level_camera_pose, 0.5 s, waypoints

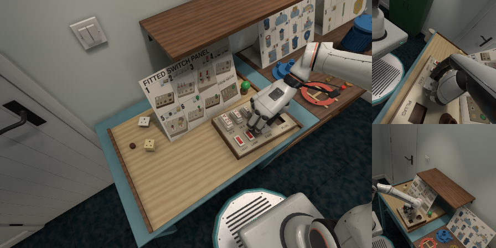R 266 631 355, 1 100 -4, -88 -1 -47, 40, tips 22 35 177, 34 97 178, 9 96 178, -15 61 79, -31 59 72. Base. Camera 701, -8 85 51, 100 9 0
R567658339501600496412499453040t500500500i500500500m500500500r500500500l500500500 B500500500

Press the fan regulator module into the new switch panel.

R567658339501600496412499453051t500494500i500506500m500507500r500499502l500499502
